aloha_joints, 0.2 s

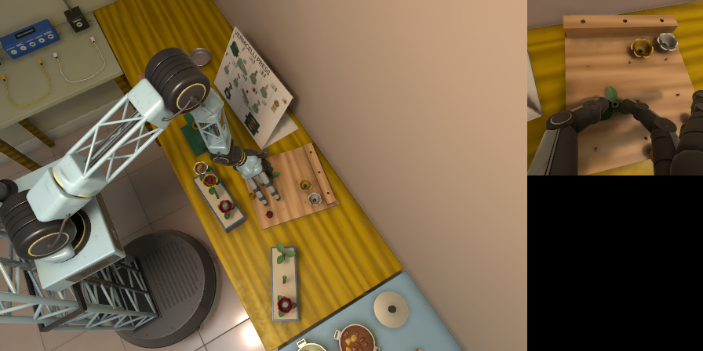R joints -8 64 3 114 43 -36 76, 721 25 49, 51 -28 -81, -38 -92 8, 20, tips 0 -23 175, 30 124 158, 0 21 178, -30 125 157. Torso joints 716. Base. Camera 468 -498 1401, 16 36 -92, 87 -49 -4
[-0.142, 1.123, 0.058, 1.982, 0.751, -0.626, 1.332, 0.13, 0.000, -0.023, 0.175, 0.030, 0.124, 0.158, 0.000, 0.021, 0.178, -0.030, 0.125, 0.157, 0.716, 0.000, 0.000, 0.000]

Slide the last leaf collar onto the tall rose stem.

[-0.137, 1.134, 0.059, 1.973, 0.747, -0.619, 1.331, 0.07, 0.000, -0.018, 0.174, 0.030, 0.120, 0.162, 0.000, 0.013, 0.176, -0.030, 0.121, 0.160, 0.716, 0.000, 0.000, 0.000]
